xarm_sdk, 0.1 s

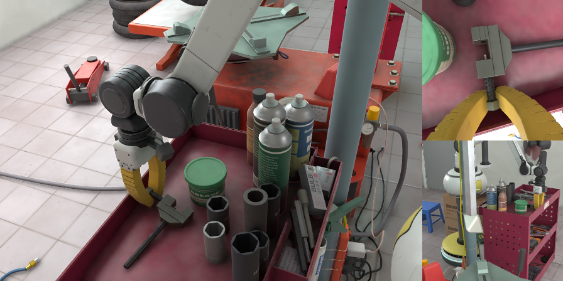R 553 302 687, -2 0 -100, -43 90 1, 9. Camera -25 482 1295, 68 -39 -62, -54 -84 -6
arm.set_servo_cartesian([552.8, 301.7, 687.2, 179.3, -1.0, -154.8])
arm.set_gripper_position(66)

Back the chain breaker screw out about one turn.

arm.set_servo_cartesian([554.6, 301.3, 678.6, 178.0, -0.1, -154.6])
arm.set_gripper_position(67)
